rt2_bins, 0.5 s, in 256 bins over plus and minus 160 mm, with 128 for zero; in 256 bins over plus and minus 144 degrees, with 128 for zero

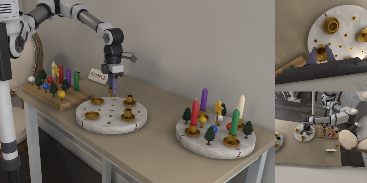R 552 -240 84, 1 -1 -100, -47 -88 1, 28. Base. Camera -397 -1040 575, 76 54 -37, 59 -80 5

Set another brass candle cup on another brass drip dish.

0 42 110 139 128 128 154 255 128 128 128
